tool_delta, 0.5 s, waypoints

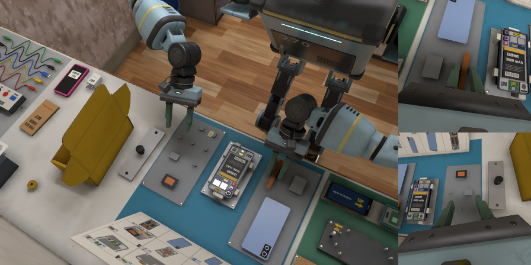R -158 875 517, -19 76 -62, -96 0 30, 50. L 119 957 389, -31 78 -54, -86 0 50, 23. Base. Camera 1836, -10 87 49, 99 11 0

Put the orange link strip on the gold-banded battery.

R500500500500500500500 L498500502500500500494 B500500500
